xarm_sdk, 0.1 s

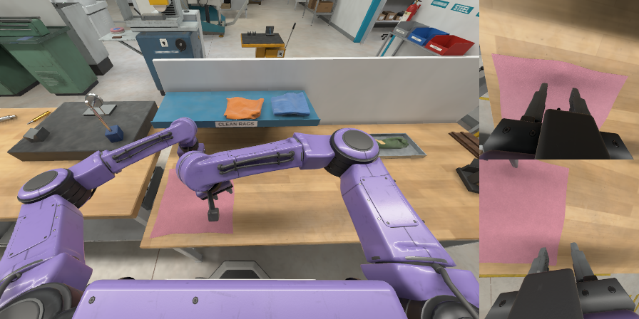R 369 59 142, 23 -16 -96, 34 -91 23, 42. L 531 186 64, 0 0 -100, 3 -100 0, 42. Base. Head 0 52. Camera 125 0 631, 62 0 -79, 0 -100 0
right.set_servo_cartesian([368.8, 59.2, 141.7, 166.7, -9.1, 22.3])
right.set_gripper_position(380)
left.set_servo_cartesian([530.6, 186.4, 64.0, -180.0, -0.3, 2.0])
left.set_gripper_position(383)
base.move(0.0, 0.0, 0.0)
head.move(0.1, 52.0)

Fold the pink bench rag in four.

right.set_servo_cartesian([340.0, 109.5, 106.9, 173.0, -5.8, 13.0])
left.set_servo_cartesian([530.5, 186.4, 63.8, -180.0, -0.2, 2.0])
